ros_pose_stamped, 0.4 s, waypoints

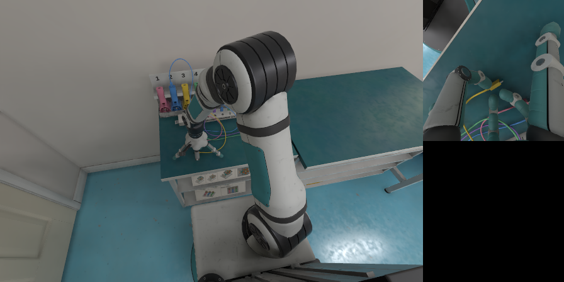R 458 165 13, -1 0 -100, 99 -12 -1, 22, tips 0 -19 133, 109 -35 133, 11 15 132, -11 15 132, -111 -36 130. Base. Head -10 56. Camera 12 176 756, 55 -10 -83, -17 -99 0
pose: {position: {x: 0.4584, y: 0.1645, z: 0.0127}, orientation: {x: -0.750, y: -0.662, z: 0.004, w: 0.002}}
gripper: {position: 0.0216}
thumb: {thumb_x: 0.0000, thumb_y: -0.0186, thumb_z: 0.1329}
index: {index_x: 0.1090, index_y: -0.0355, index_z: 0.1327}
middle: {middle_x: 0.0114, middle_y: 0.0152, middle_z: 0.1321}
ring: {ring_x: -0.0109, ring_y: 0.0152, ring_z: 0.1322}
little: {little_x: -0.1115, little_y: -0.0365, little_z: 0.1304}
base: {forward: 0.0000, left: 0.0000, turn_left: 0.000}
head: {pan: -0.172, tilt: 0.973}

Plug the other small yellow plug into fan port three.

pose: {position: {x: 0.4579, y: 0.1646, z: -0.0025}, orientation: {x: -0.749, y: -0.662, z: 0.003, w: 0.002}}
gripper: {position: 0.0126}
thumb: {thumb_x: 0.0000, thumb_y: -0.0135, thumb_z: 0.1329}
index: {index_x: 0.1120, index_y: -0.0359, index_z: 0.1297}
middle: {middle_x: 0.0083, middle_y: 0.0116, middle_z: 0.1327}
ring: {ring_x: -0.0079, ring_y: 0.0112, ring_z: 0.1328}
little: {little_x: -0.1128, little_y: -0.0370, little_z: 0.1295}
base: {forward: 0.0001, left: -0.0006, turn_left: 0.000}
